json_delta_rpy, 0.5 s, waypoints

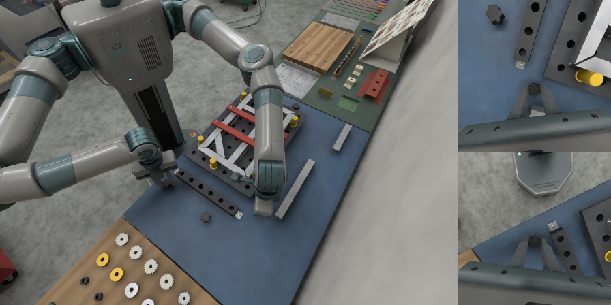R 503 -158 23, 0 0 -100, 29 96 0, 30. L 780 53 23, 0 0 -100, -70 71 0, 30. Base. Camera 913 -157 755, -44 30 -85, 60 80 -2

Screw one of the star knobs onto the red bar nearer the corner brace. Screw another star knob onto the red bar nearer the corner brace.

{"right": {"position": {"x": -13.5, "y": 45.5, "z": 88.8}, "rotation": {"roll": 0.0, "pitch": -0.1, "yaw": 0.0}, "grip": 0.15}, "left": {"position": {"x": -27.5, "y": 33.4, "z": 91.6}, "rotation": {"roll": 0.0, "pitch": -0.1, "yaw": 0.0}, "grip": 0.15}}
